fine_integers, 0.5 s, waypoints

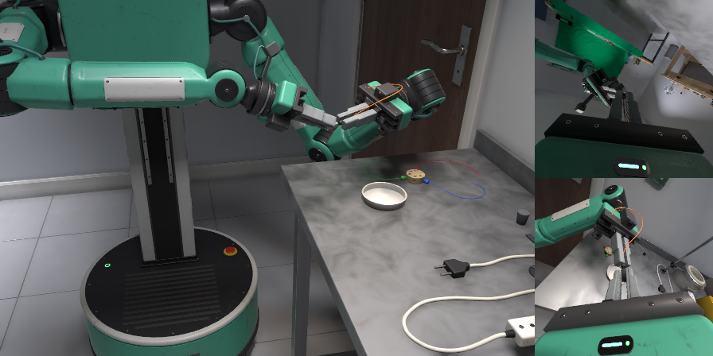R 497 348 992, 2 91 -41, 78 24 58, 10. L 487 388 987, 36 -93 -10, 89 37 -26, 7. Camera 1351 75 1369, -86 16 -49, 19 98 0
49660,34794,99228,-10128,-20842,-13594,981,48736,38826,98748,8047,16006,-10879,726

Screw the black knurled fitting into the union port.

49653,34732,99224,-10142,-20861,-13567,40,48708,38783,98757,14475,8311,-2303,474
